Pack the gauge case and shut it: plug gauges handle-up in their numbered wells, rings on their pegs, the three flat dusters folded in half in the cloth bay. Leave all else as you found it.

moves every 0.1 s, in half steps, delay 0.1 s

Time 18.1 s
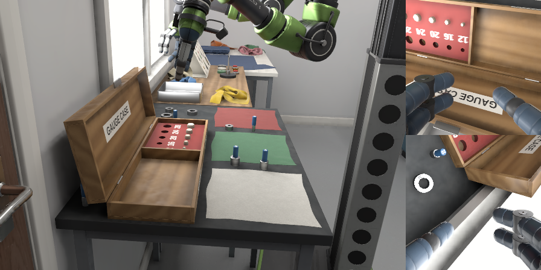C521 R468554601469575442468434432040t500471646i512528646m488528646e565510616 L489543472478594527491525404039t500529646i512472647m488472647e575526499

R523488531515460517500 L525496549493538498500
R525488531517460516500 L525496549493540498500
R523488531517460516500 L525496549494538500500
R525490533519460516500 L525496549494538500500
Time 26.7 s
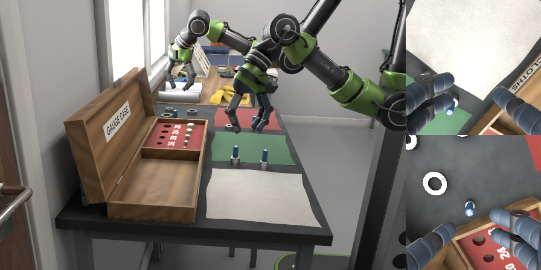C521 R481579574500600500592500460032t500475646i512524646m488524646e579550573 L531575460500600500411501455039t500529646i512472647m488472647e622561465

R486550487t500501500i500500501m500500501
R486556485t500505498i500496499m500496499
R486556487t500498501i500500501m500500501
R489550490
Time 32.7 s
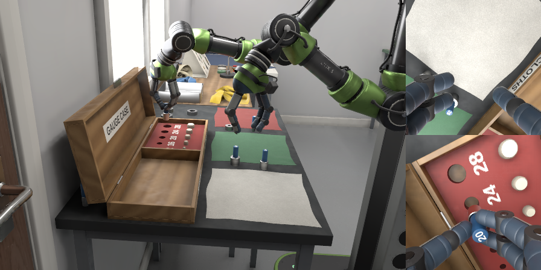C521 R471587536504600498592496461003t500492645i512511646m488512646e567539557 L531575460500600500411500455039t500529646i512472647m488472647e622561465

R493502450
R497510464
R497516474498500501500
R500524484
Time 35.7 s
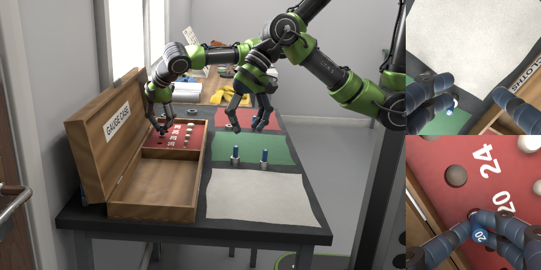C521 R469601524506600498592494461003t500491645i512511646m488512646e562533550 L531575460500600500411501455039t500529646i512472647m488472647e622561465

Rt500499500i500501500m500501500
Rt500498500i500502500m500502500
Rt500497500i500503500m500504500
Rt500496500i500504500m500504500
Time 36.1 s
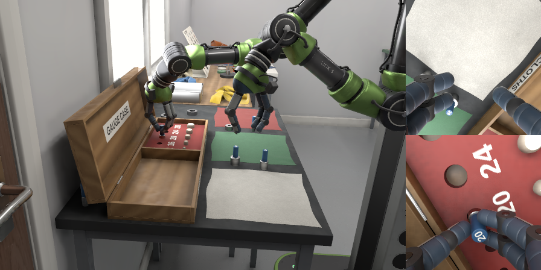C521 R469601524506600498592494461007t500489645i512513646m488513646e562533550 L531575460500600500411501455039t500529646i512472647m488472647e622561465

Rt500487500i500512500m500512500
Rm500510500
Ri500507500m500505500
Ri500501500
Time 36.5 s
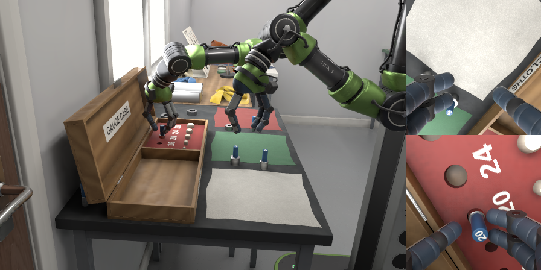C521 R469601524506600498592494461028t500478645i512523646m488523646e562533550 L531575460500600500411501455039t500529646i512472647m488472647e622561465

hold
hold
R502490501
R502480501
R502464501
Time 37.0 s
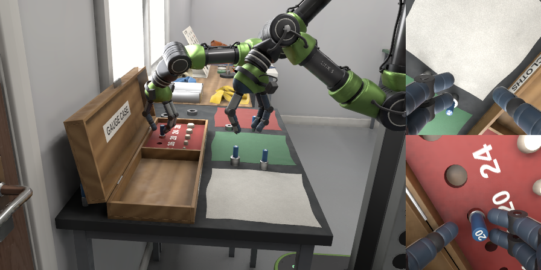C521 R469601524506600498592494461030t500476645i512523646m488523646e562533550 L531575460500600500411501455039t500529646i512472647m488472647e622561465

R502452501
R505442503
R511440503
R525446510
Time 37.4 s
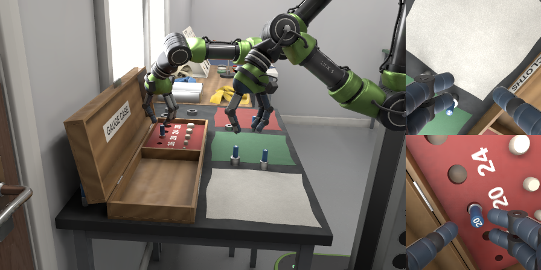C521 R469594524505600498592494461030t500476645i512523646m488523646e563534551 L531575460500600500411501455039t500529646i512472647m488472647e622561465

R539458517
R559474526
R571486533501500502500
R587494539
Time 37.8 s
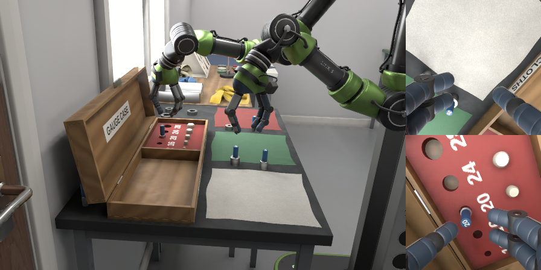C521 R475587527505600498592494461030t500476645i512523646m488523646e568539553 L531575460500600500411501455039t500529646i512472647m488472647e622561465

R600498544502500501500
R609500546
R614500549502500501500
R616500548
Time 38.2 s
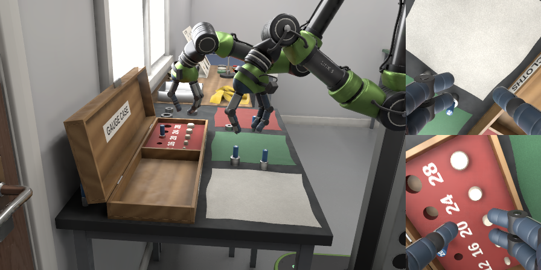C521 R491587534504600498592496461030t500476645i512523646m488523646e581549558 L531575460500600500411501455039t500529646i512472647m488472647e622561465

R617500550
R617500550501500502500
R615500551
R615500551
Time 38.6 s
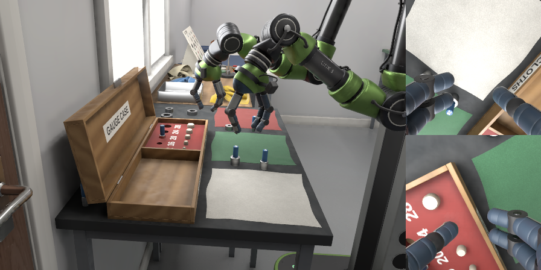C521 R509587542502600499592498461030t500476645i512523646m488523646e598557565 L531575460500600500411501455039t500529646i512472647m488472647e622561465

R617500550502500501500
R617500550
R614500549
R607500546
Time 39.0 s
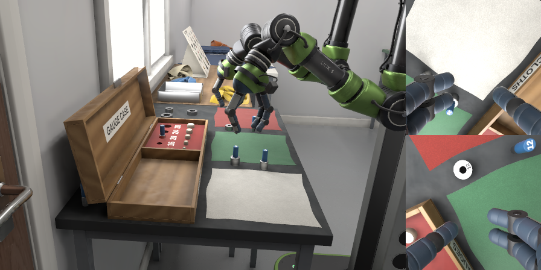C521 R528587550501600499592499461030t500476645i512523646m488523646e617561572 L531575460500600500411501455039t500529646i512472647m488472647e622561465

R600500544501500502500
R586502537
R572504531
R551518522502500499500
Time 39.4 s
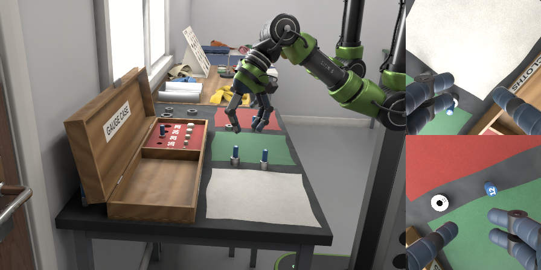C521 R543587557500600499592500461030t500476645i512523646m488523646e634561579 L531575460500600500411501455039t500529646i512472647m488472647e621561465

R535530514
R519536508
R509532504
R504520501
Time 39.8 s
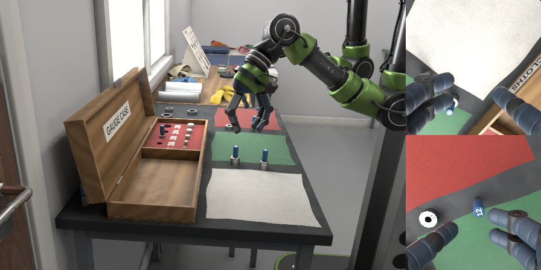C521 R548592560500600500592500461030t500476645i512523646m488523646e642559582 L531575460500600500411501455039t500529646i512472647m488472647e621561465

hold
hold
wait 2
R502506501
R504516501
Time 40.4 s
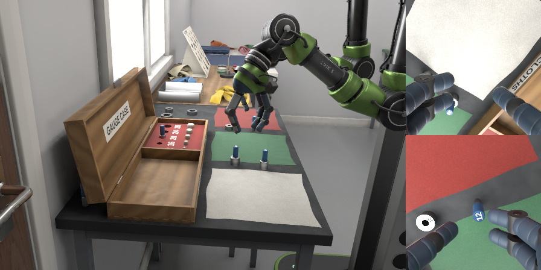C521 R548594560500600500592500461030t500476645i512523646m488523646e643559582 L531575460500600500411500455039t500529646i512472647m488472647e621561465

R506526500
R506530500
R504532501
R504532501
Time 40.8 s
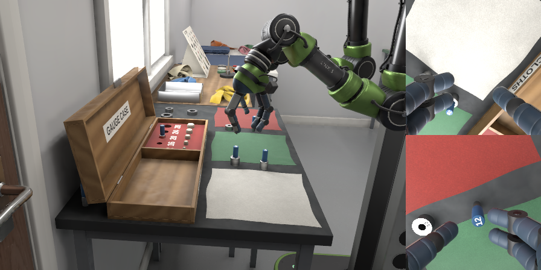C521 R549597560500600500592500461030t500476645i512523646m488523646e644559583 L531575460500600500411501455039t500529646i512472647m488472647e621561465

R502528501
R502524499
R502516499
hold
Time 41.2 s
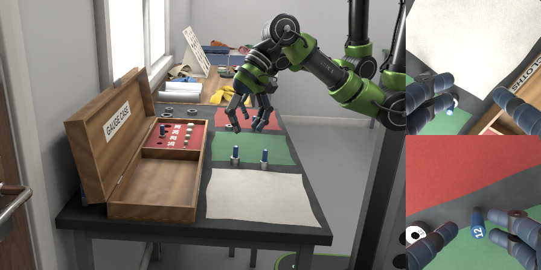C521 R549602560500600500592500461030t500476645i512523646m488523646e645559583 L531575460500600500411501455039t500529646i512472647m488472647e621561465

hold
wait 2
Rt500504500i500496500m500496500
hold
Rt500504500m500496500
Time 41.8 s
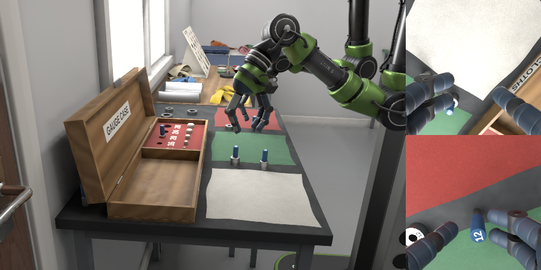C521 R549603560500600500592500461029t500476645i512522646m488522646e645559583 L531575460500600500411501455039t500529646i512472647m488472647e621561465

Rt500504500i500496500m500496500
Rt500504500m500496500
Rt500504500i500496500m500496500
Rt500504500i500496500m500496500
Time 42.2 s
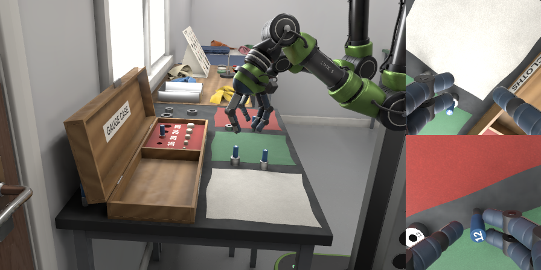C521 R549603560500600500592500461018t500482645i512517646m488517646e646559583 L531575460500600500411501455039t500529646i512472647m488472647e621561465

Rt500504500m500496500
Rt500504500i500496500m500496500
Rt500504500m500496500
Rt500504500i500496500m500496500
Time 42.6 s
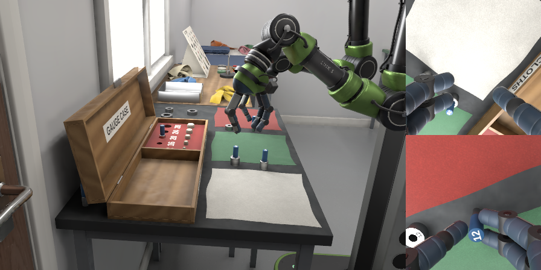C521 R549603560500600500592500461010t500486645i512514646m488513646e645559583 L531575460500600500411501455039t500529646i512472647m488472647e621561465

Rt500499500i500496500m500495500
Rt500503499i500499500m500498499
Rt500508496i500496498m500495497
Rt500514494i500493497m500493496
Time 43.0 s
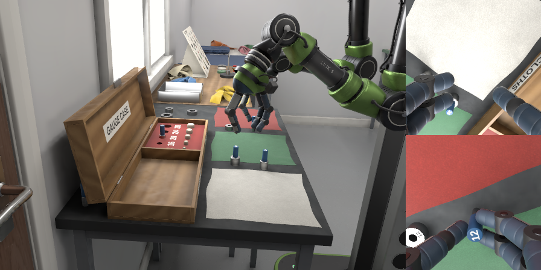C521 R549603560500600500592500461007t500487646i512511647m488510647e645559583 L531575460500600500411500455039t500529646i512472647m488472647e621561465

Ri500492496m500492496
Ri500491496m500491496
Rt500509496
Rm500492497
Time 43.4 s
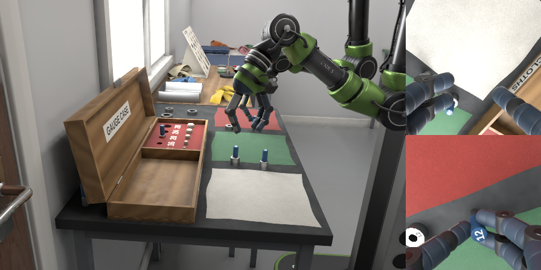C521 R549603560500600500592500461003t500491644i512511646m488510646e645559583 L531575460500600500411501455039t500529646i512472647m488472647e621561465

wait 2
R502490499
R502480499
R502462499
R502448499
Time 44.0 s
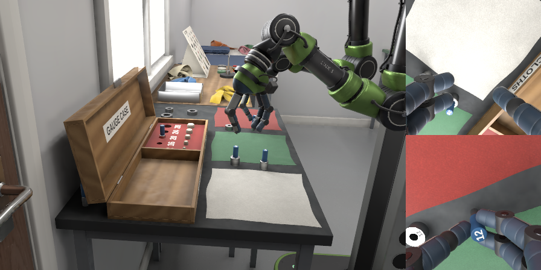C521 R549602560500600500592500461003t500491644i512511646m488509646e645559583 L531575460500600500411501455039t500529646i512472647m488472647e621561465

R500438500
R497434497
R485438490
R471448477
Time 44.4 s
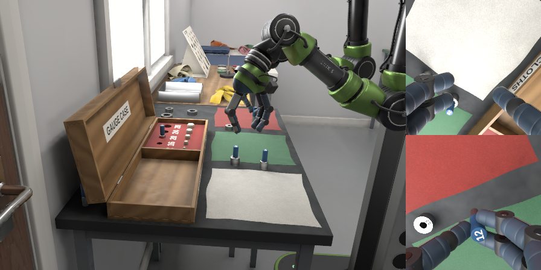C521 R549593560500600500592500461003t500491644i512511646m488509646e643559582 L531575460500600500411500455039t500529646i512472647m488472647e621561465

R452466465499496498500
R438482452499494498500
R423494444498492499500
R415498435499492498500
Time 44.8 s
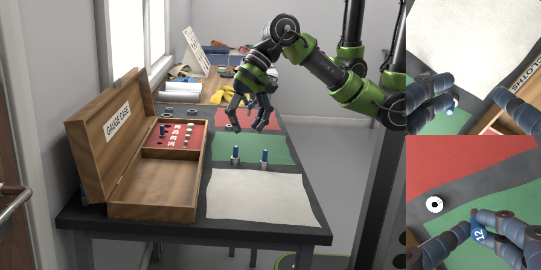C521 R542587555501600500593500463003t500491644i512511646m488509646e633561579 L531575460500600500411500455039t500529646i512472647m488472647e621561465

R408498431499492498500
R405498430499490498500i500490495
R405498430498490499500
R405498430498490499500
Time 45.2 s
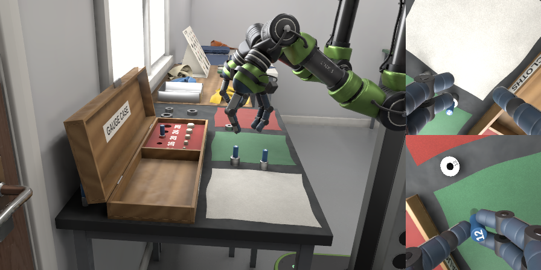C521 R528587544502600500594498467003t500491644i512511646m488509646e617561572 L531575460500600500411500455039t500529646i512472647m488472647e621561465

R405498430498492501500
R403498428498492501500
R403498430500492500500
R403496430499492498500
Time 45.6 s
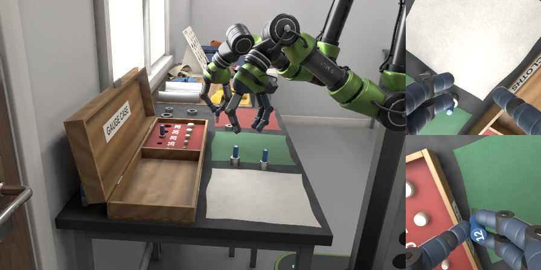C521 R512587533503600500596497472003t500491644i512511645m488509646e601558564 L531575460500600500411500455039t500529646i512472647m488472647e622561465

R405496430499490498500
R405496430498490499500
R405498430498490501500
R405498430498492501500
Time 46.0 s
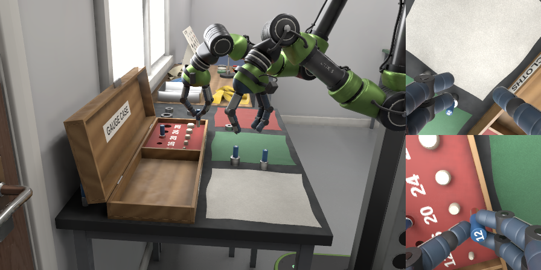C521 R496587521505600500597495477003t500491644i512511645m488509646e586551555 L531575460500600500411500455039t500529646i512472647m488472647e622561465

R408498431498492501500
R410498433498492501500
R418496439498492501500
R426496447498494501500
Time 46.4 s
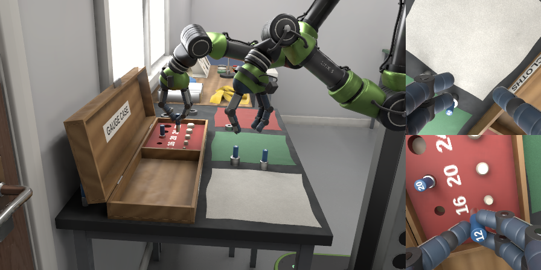C521 R481587509506600500598494481003t500491644i512511645m488509646e571539547 L531575460500600500411500455039t500529646i512472647m488472647e622561465

R441496458498494501500
R455498469
R472498478
R482498488
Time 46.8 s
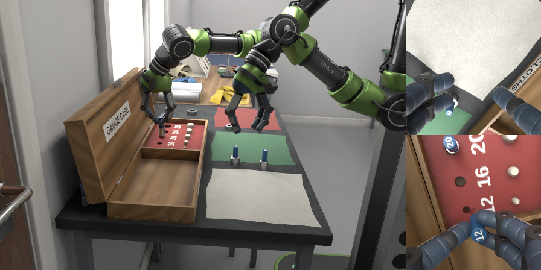C521 R469587500507600499599493485003t500491644i512511645m488509646e559524539 L531575460500600500411501455039t500529646i512472647m488472647e622561465

R492498494
hold
hold
hold
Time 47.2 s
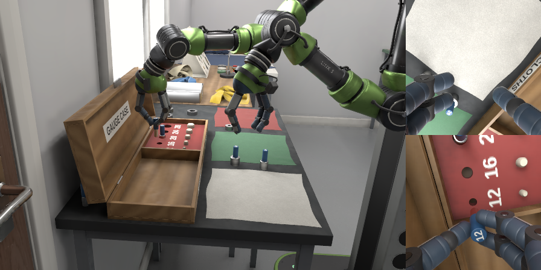C521 R467587499506600499599494485003t500491644i512511645m488509646e557522538 L531575460500600500411501455039t500529646i512472647m488472647e622561465

hold
hold
hold
R503496505
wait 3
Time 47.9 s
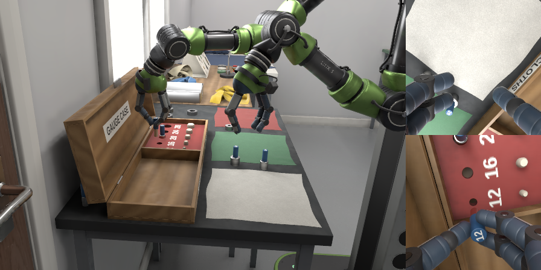C521 R467587499506600499599494485003t500491644i512511645m488509646e557522538 L531575460500600500411501455039t500529646i512472647m488472647e622561465

hold
R502504501 L502504501
R502516501e496510499 L502516501e498518501
R502532501e496528499 L502534501e498534501
R503544503e496544499 L503546503e496550501
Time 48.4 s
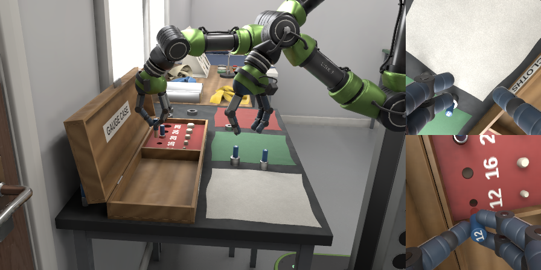C521 R467589499506600499599494485003t500491644i512511645m488509646e557522538 L531576460500600500411500455039t500529646i512472647m488472647e622562465

R502544501500498500500e496546499 L502546501e494550500
R501532502e496532499 L501532502e494538500
hold
hold
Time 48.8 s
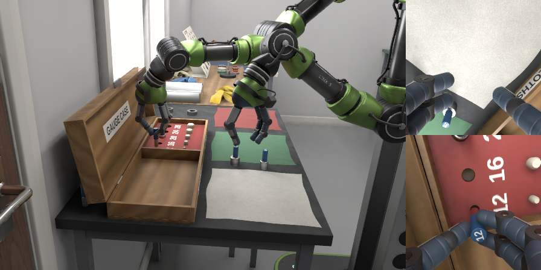C521 R467595499507600499599493486003t500491644i512511645m488509646e557530538 L531583460501600500411501455039t500529646i512472647m488472647e622569465

hold
R505498503
R505500503
R506502500
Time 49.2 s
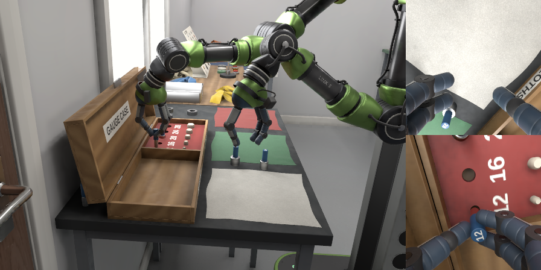C521 R467596499506600499599494486003t500491644i512511645m488509646e557530538 L531584460500600500411501455039t500529646i512472647m488472647e622570465

R506504500
R504506501
R502508501t500508497i500489496
R502510501
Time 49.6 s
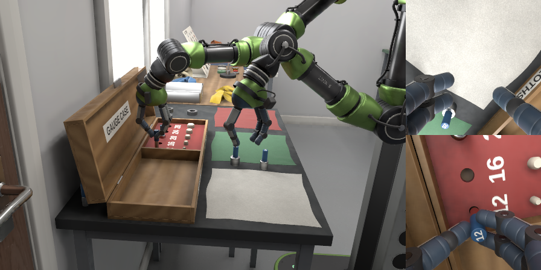C521 R468597499507600499599493486003t500490644i512511645m488509646e557531538 L531584460500600500411501455039t500529646i512472647m488472647e622570465

R502508501
R502508501
R503508503
R503508503
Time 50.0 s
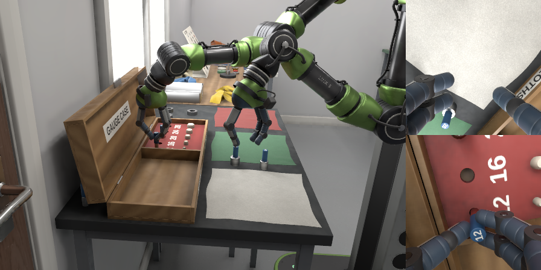C521 R468599499506600499599493486003t500490645i512511646m488509646e557530538 L531584460500600500411501455039t500529646i512472647m488472647e622570465

R503508503
R502508501
R502506501
R502504501
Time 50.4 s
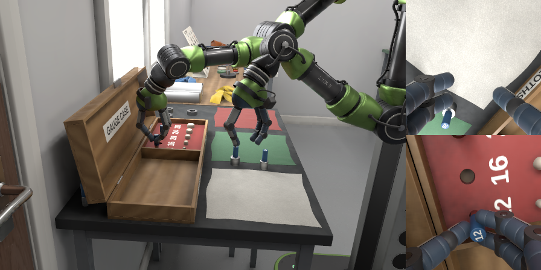C521 R468600499507600499599493486003t500490645i512511646m488509646e557530538 L531584460500600500411501455039t500529646i512472647m488472647e622570465

R502502501
hold
hold
hold
Rt500507497i500492496m500495498
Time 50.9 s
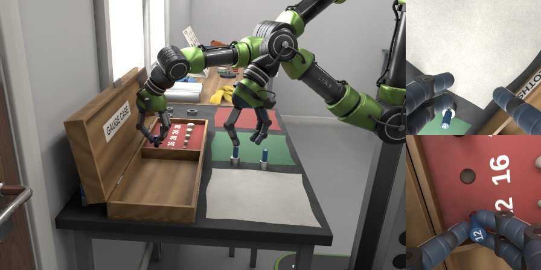C521 R468601499506600499599494486003t500490645i512511646m488509646e557530538 L531584460500600500411501455039t500529646i512472647m488472647e622570465

Rt500502499i500497499m500498499
Rt500499500i500501500m500501500
Rt500498500i500502500m500502500
Rt500497500i500503500m500503500
Rt500496500i500504500m500504500
